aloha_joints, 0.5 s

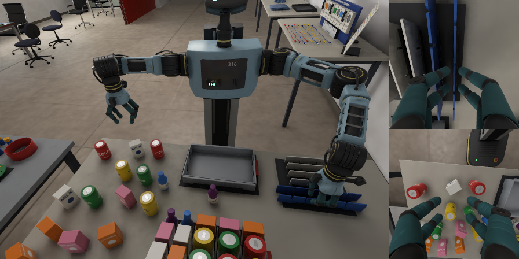R joints 110 97 -87 124 101 -110 -61, 331 -399 230, 0 0 -100, 0 100 0, 45, tips 19 -30 131, 19 31 131, -19 31 131, -19 -31 131. L joints 92 49 -105 76 -85 77 21, 551 321 57, 0 0 -100, 100 -8 0, 14, tips 19 15 131, 19 -15 131, -19 -15 131, -19 15 131. Torso joints 674. Base. Camera 937 -33 703, -75 -11 -66, -9 99 -6
[1.612, 0.858, -1.837, 1.321, -1.482, 1.350, 0.366, 0.13, 0.019, 0.015, 0.131, 0.019, -0.015, 0.131, -0.019, -0.015, 0.131, -0.019, 0.015, 0.131, 1.917, 1.686, -1.518, 2.159, 1.765, -1.921, -1.065, 0.40, 0.019, -0.030, 0.131, 0.019, 0.031, 0.131, -0.019, 0.031, 0.131, -0.019, -0.031, 0.131, 0.674, 0.000, 0.000, 0.000]

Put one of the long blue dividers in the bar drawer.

[1.589, 0.855, -1.841, 1.315, -1.491, 1.321, 0.365, 0.10, 0.019, 0.013, 0.131, 0.019, -0.013, 0.131, -0.019, -0.013, 0.131, -0.019, 0.013, 0.131, 1.917, 1.686, -1.518, 2.159, 1.765, -1.921, -1.065, 0.40, 0.019, -0.030, 0.131, 0.019, 0.031, 0.131, -0.019, 0.031, 0.131, -0.019, -0.031, 0.131, 0.674, 0.000, 0.000, 0.000]
